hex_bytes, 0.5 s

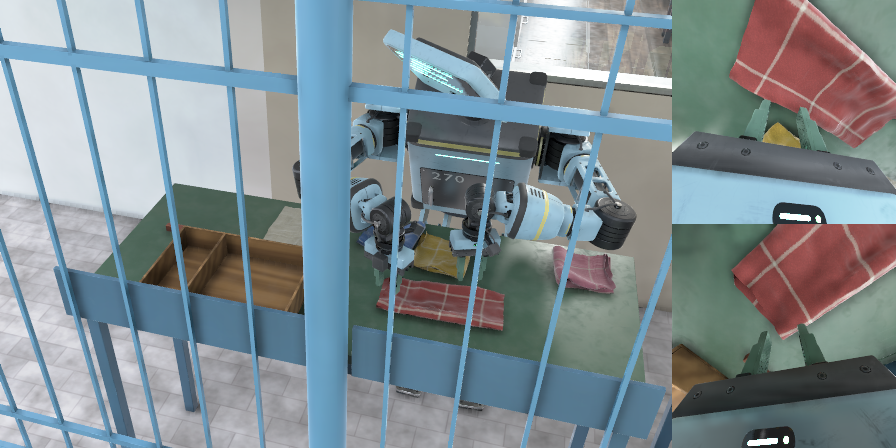R 127 1103 1314, 2 100 5, 77 2 -64, 38. L 331 1105 1355, -1 100 -3, -100 -1 -9, 38. Base. Camera 1170, 0 58 82, 100 0 0

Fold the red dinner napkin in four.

77881B8107E68034DD929731AA6805805820ADD8B9800800800
